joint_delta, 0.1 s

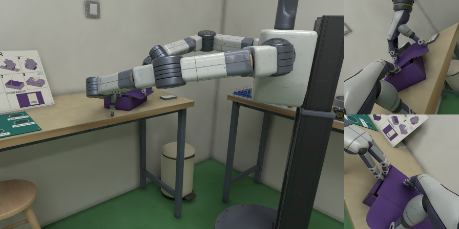R joints 96 12 -105 77 55 -62 77, 684 14 900, 12 0 -99, 99 4 12, 96, tips 15 -15 122, 21 106 124, 4 107 125, -13 107 122, -28 105 102. L joints 81 28 -102 41 -9 60 83, 708 137 866, 14 -50 -86, -21 83 -52, 96, tips 15 13 123, 21 -103 125, 4 -106 126, -13 -107 122, -27 -103 103. Torso joints 614. Camera 99 1114 1186, 31 -90 -31, -94 -34 3

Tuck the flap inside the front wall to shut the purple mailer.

R487505481532403507575500t500505502i500500500m500499500l500499500 L494478478468480505511491t500500500i501511502m501522501r500500500l500499499 T499
